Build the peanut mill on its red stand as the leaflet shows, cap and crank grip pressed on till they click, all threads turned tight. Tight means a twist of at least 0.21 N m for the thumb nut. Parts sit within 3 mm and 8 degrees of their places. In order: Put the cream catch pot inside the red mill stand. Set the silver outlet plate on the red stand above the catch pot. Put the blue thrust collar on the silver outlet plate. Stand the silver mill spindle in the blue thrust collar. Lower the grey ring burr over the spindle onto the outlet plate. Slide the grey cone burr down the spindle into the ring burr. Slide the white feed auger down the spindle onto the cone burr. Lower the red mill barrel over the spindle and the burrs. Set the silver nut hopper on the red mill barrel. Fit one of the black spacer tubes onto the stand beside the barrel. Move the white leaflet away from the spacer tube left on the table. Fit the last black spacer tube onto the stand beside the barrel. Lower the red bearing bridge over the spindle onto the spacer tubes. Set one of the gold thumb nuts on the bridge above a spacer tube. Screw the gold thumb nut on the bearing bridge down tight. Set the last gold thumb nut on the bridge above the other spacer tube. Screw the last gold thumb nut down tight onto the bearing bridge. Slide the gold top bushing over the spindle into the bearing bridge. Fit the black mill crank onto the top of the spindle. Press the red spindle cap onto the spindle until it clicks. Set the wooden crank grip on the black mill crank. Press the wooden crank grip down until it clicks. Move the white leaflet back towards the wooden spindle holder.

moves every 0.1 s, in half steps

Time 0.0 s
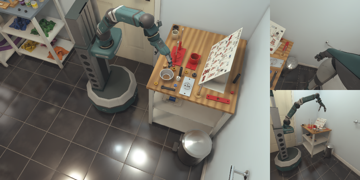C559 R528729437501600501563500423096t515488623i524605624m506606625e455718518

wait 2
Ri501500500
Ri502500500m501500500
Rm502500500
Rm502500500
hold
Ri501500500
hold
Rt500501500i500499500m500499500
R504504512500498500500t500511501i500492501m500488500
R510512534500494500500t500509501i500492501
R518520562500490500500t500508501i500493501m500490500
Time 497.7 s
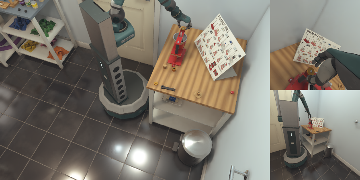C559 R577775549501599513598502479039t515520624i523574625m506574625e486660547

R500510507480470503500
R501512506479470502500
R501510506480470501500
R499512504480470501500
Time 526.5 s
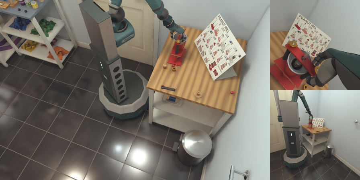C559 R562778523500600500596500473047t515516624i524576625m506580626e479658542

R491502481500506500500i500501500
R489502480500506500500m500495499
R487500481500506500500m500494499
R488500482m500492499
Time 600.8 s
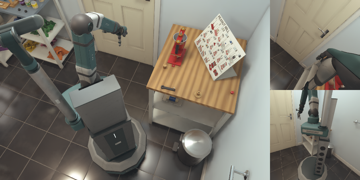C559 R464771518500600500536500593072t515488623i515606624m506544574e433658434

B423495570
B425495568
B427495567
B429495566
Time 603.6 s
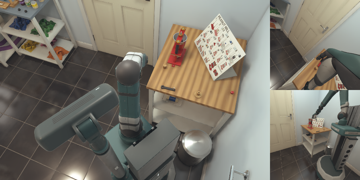C559 R502771457500600500520500598072t515488623i515606624m506544574e486658365

B500500426
B500500433
R497500500 B500500442
B499500454
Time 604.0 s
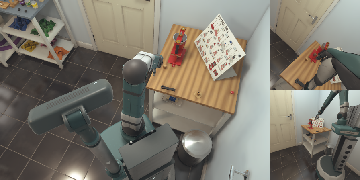C559 R525771454500600500537500593072t515488623i515606624m506544574e493658366

R500500500500500500500 B499500466
B499499480
R497500500
hold
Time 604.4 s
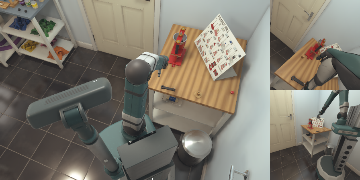C559 R530771452500600500542500591072t515488623i515606624m506544574e495658366

hold
hold
hold
R515520503500504500500t500509501i500491502 B500500500
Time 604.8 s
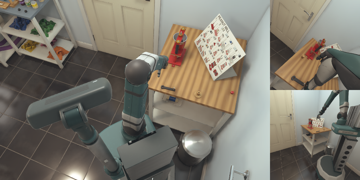C559 R530771452500600500542500591071t515488623i515606624m506544574e495658366

R533542506500506500500t500511501i500488502
R547568509500510500500t500513500i500488501
R555586509500510500500t500511496i500489494
R551600507500510500500t500511490i500489489
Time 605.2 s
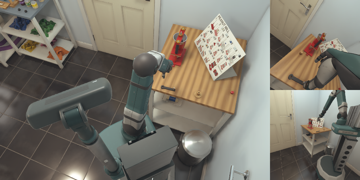C559 R540786454499600500548501588046t515505622i515587623m506544574e502662377

R544606507501508498500t501513484i501488483
R532612503501506498500t501509486i501490487
R522616501t501511491i501490493
R511614498t500505498i500501500
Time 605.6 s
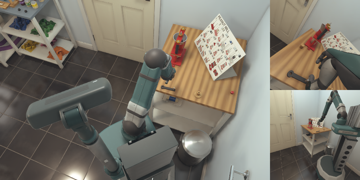C559 R545809454499600500551501586025t516519607i516574608m506544574e514675393

R504608498t500504499i500497499m500500499
R501588498t500503499i500495499m499500500
R500568500i501494499m500500501
R500540500m500500501
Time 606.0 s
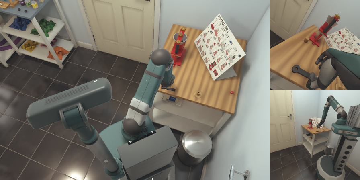C559 R546826454500600500551500586019t516522606i517570607m506543574e521688404

R500522500t500501500
R500508500t501502500i500499500
R500506500t501500500i500498500m500500499
Rt500501500i500499500
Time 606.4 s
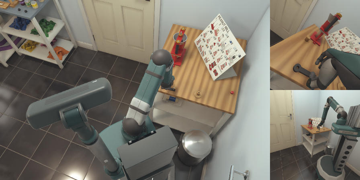C559 R546828454500600500551500586017t517524606i517569607m506544574e522691406

Rt500501500i500498500
Ri500501500
Rm500500501
R500504500
R501526498500502500500
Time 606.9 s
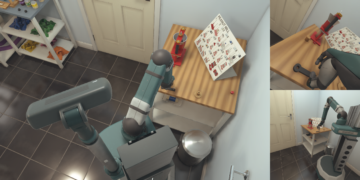C559 R546829454500600500551500586017t517525606i517569607m506543574e522691406

R502548497
R502558497
R501554498
R500540497
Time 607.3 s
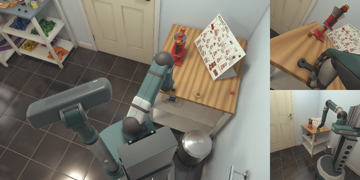C559 R546840454500600500552500586017t517525606i517569607m506543575e525700411

R500526500
R500512500
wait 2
R500502500
Ri500500501
R500504500
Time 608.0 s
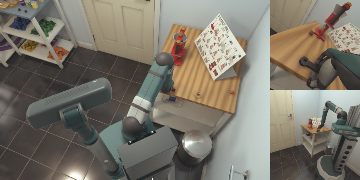C559 R546842454500600500552500586016t517525606i517569607m506543575e526703412

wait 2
Rt500505500i500496501
hold
Ri500496500
Ri500496500
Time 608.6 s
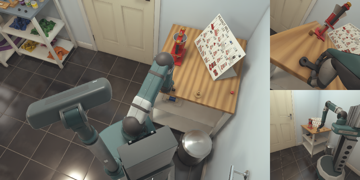C559 R546842454500600500552500586011t517529606i517566607m506543575e526703412

Ri500496500
Rt500501501i500496501
Rt500503501i500496501
Ri500496501
Rt500499500i500499500
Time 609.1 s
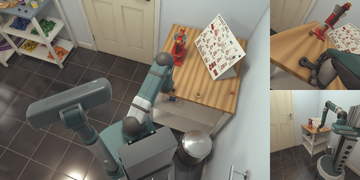C559 R546842454500600500552500586007t517531607i518562608m506543575e526703412

Rt501503498i501496498m500500498
Rt501507496i501493496m500500497
Rt502510495i502491495m500500497
Rt501509496m500500497
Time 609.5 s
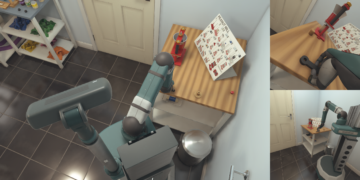C559 R546842454500600500552500586006t518532606i518561607m506544572e526703412

Rt500510496i502490496m500500497
Rm500500497
Rm500500497
Rm500500497
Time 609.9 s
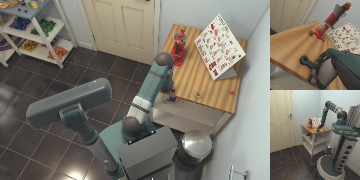C559 R546842454500600500552500586005t519532606i518561607m506544568e526703412

R498500499
R498486499m500500497
R500472500
R500462500
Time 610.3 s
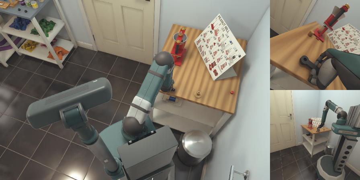C559 R546838454500600500552500586005t518532606i518561608m506544565e525701411

R500464500i502489494m500501498
R500476500
hold
hold
hold
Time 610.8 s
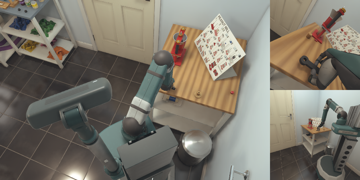C559 R546834454500600500552500586006t518532606i519561608m506545563e524696409

R500486500
R500472500
R500464500
R500470500
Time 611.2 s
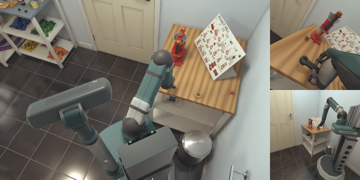C559 R546829454500600500552500586006t518532606i519561608m506545563e522692407

R500482500
hold
hold
hold
B500500503
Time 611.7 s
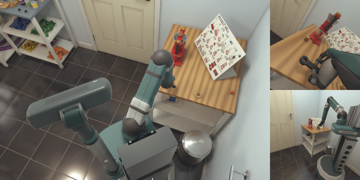C559 R546828454500600500552500586006t518532606i519561608m506545563e522690406

B500500512
B500500526
R499500502 B500500541
R497498500 B500500553
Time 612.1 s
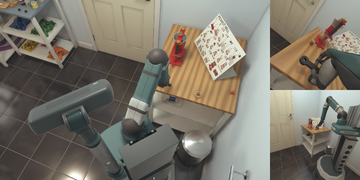C559 R536828458500600500544500590006t518532606i519561608m506545563e517691407

R497498500 B500500564
B500500572
B500500577
R500500500 B500500580
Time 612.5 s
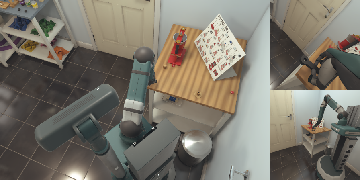C559 R509827464500600500525500597006t518532606i519561608m506545563e502690411

R498500499500500500500 B500500579
B500500576
B500500571
B500500563
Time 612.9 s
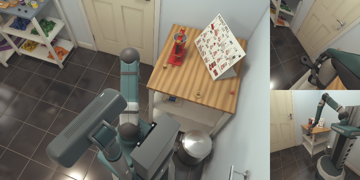C559 R480828465500600500504500600006t518532606i519561608m506545563e484690411

B500500553
R502500501 B501500540
B501500526
B500500512
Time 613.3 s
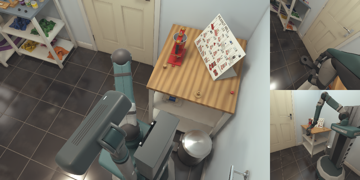C559 R467828463500600500493500600006t518532606i519561608m506545563e475690409

R502500501 B502500501
B506500494
B511500489
R497500500 B516500484
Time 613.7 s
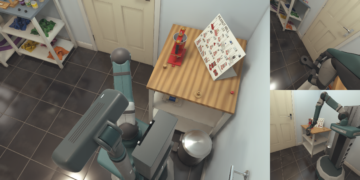C559 R467828465500600500495500600006t518532606i519561608m506545563e474691411

B521499480
B526499476
B531499474
B535499471
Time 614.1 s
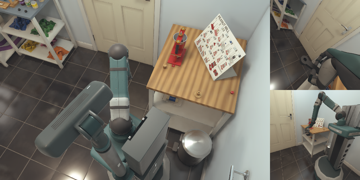C559 R467827473500600500502500600006t518532606i519561608m506545563e471690417

R502500501 B539499465
B544498461
B548498457
B552498454
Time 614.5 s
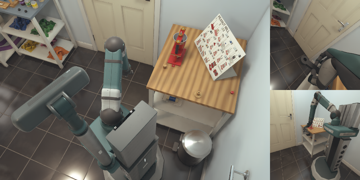C559 R469828485500600500514500599006t518532606i519561608m506545563e466690429

B555497451
B559497446
B562497444
Rt500509496i501489493 B565497443
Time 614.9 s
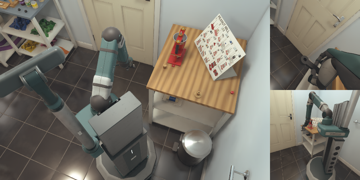C559 R473828502500600500529500596006t518532606i519561608m506545563e461690446

B568496439
B571496436
B572495434
B575495433
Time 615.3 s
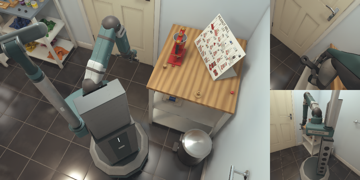C559 R482828520500600500547500588006t518532606i518561608m506545563e460690467

B576495432
B578495432
B578494429
R503500500 B579494429
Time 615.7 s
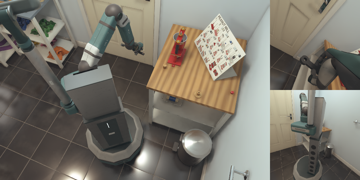C559 R494828537500600500564500577006t518532606i518561608m506545563e462690490

B579494430
R501500498 B580495431
B580494430
B579494429
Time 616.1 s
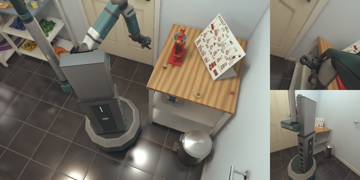C559 R510828553500600500578500562006t518532606i518561608m506545563e469691513

B577494430
B576495434
B575495435
B573495436
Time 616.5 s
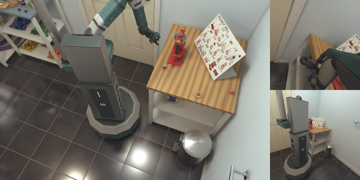C559 R529828564500600500589500546006t518532606i518561608m506545563e481691534

B572495437
B569496441
B566496444
B563496446
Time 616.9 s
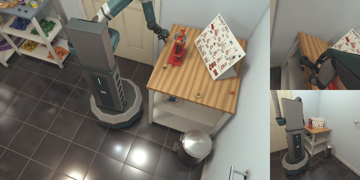C559 R547828570500600500596500529006t518532606i518561608m506545563e495691549

B560497449
R500500500 B556497453
Rt499509496 B553498455
B549498459
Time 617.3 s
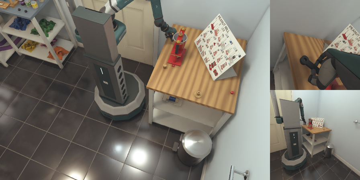C559 R561828573500600500599500516006t518532606i518561608m506545563e508691561

B545498463
R500498500 B541499465
B537499470
B532499474
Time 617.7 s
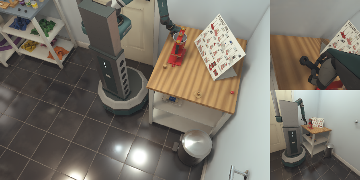C559 R574828575500600500600500505006t518532606i518561608m506545563e519690568

B528499477
B523500483
R499500502 B518500487
B513500490
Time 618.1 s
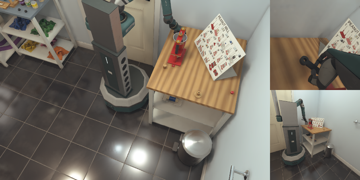C559 R580828576500600500600500500006t518532606i518561608m506545563e525690572

B508500492
hold
hold
hold
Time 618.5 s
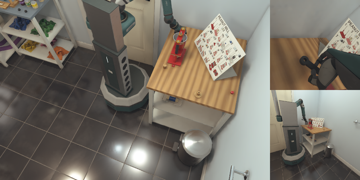C559 R580828576500600500600500499006t518532606i518561608m506545563e527691573

R500474500 B500500500
R500446500
R500416497
R498398496
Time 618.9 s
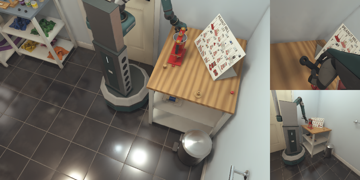C559 R581815576500600500600500499006t518532606i518561608m506545563e521683573

R499388494500502500500
R497384490
R498384486500504500500
R496384482
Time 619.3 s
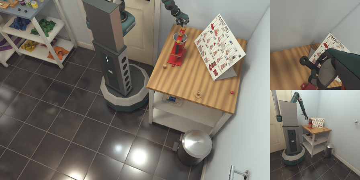C559 R580792574501600500600499497006t518532606i518561608m506545563e503668572

R494388474500506503500
R491390464500508503500
R487400446500514500500
R483414427500518500500
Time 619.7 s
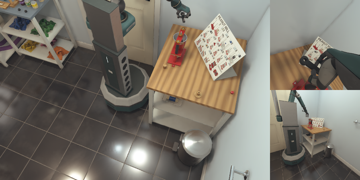C559 R577770565501600501599499490006t518532606i518561608m506545563e485660571

R479438409499522502500
R476458395499524502500
R473480385499526502500
R471494382500528500500
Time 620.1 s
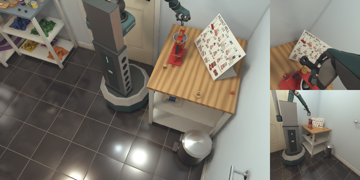C559 R573763545500600501596500473006t518532606i518561608m506545563e476657568

R470508383500528500500
R471514389500526500500
R477516405499522502500
R482516426497516500500
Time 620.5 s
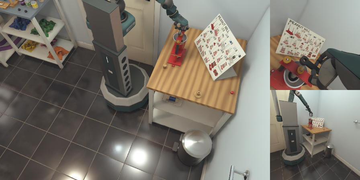C559 R568765526500600501590501457006t517532606i518561608m506545563e477658564

R488516457
R494512481
R497508493500502500500
R498506496
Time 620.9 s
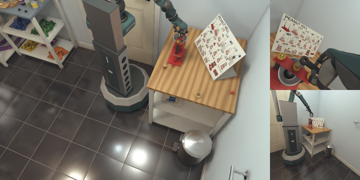C559 R567767522500600501589500454006t517532606i518561608m506545563e478658562

R500504497500500500500
hold
hold
hold
R499516502
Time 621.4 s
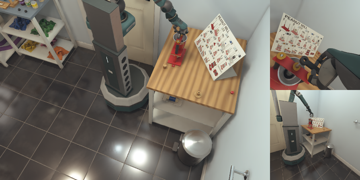C559 R567768522500600500589500455006t517532606i518561608m506545563e479659562

R499530502
R500534503
R500526503
R499522502
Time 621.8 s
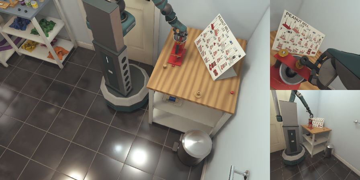C559 R567774522500600500589500455006t517532606i518561608m506545563e482660560

R500518500
Rt499508497i503488493
R500504500
hold
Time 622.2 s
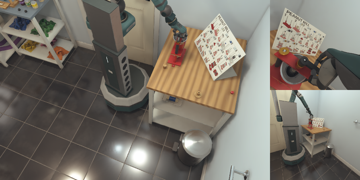C559 R567776522500600500589500455006t517532607i520560608m506545563e484661560

hold
R500504500
R500510500
R500512500
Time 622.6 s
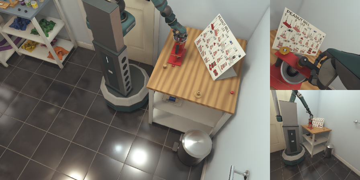C559 R567777522500600500589500455006t517532607i521560608m506545563e485661559

R500512500
R500508500
Rt501509496i500490493
hold
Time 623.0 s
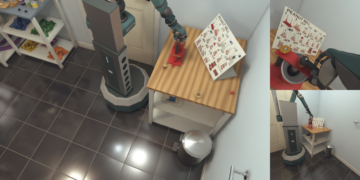C559 R567779522500600500589500455006t517532607i521560608m506545563e486661559

hold
hold
hold
R503498500493490503500
